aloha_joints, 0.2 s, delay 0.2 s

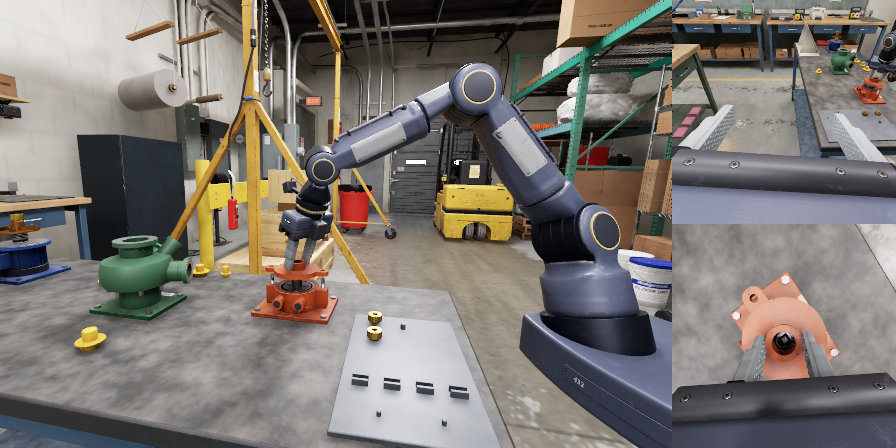R joints 0 34 -23 77 -23 51 50, 558 -442 943, 17 -27 -95, -85 -52 0, 40. L joints 40 -38 -16 124 56 80 75, 274 298 1201, 84 -48 -24, -51 -86 -7, 110. Torso joints 478. Base. Camera 682 234 1145, -30 -94 -17, -95 30 2
[0.701, -0.672, -0.282, 2.166, 0.975, 1.388, 1.305, 1.00, 0.008, 0.598, -0.410, 1.349, -0.394, 0.888, 0.878, 0.36, 0.478, 0.000, 0.000, 0.000]

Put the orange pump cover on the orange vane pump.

[0.701, -0.671, -0.283, 2.166, 0.975, 1.389, 1.304, 1.00, 0.003, 0.602, -0.414, 1.355, -0.395, 0.881, 0.892, 0.27, 0.479, 0.000, 0.000, 0.000]
